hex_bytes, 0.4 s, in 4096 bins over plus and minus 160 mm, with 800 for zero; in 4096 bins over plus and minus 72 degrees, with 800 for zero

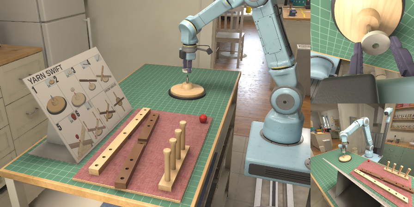R 145 431 1366, 0 100 1, -29 -1 96, 43. Base. Camera 551, -1 40 92, 100 2 0

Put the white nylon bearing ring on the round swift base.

8057B58818008008008BD800800800
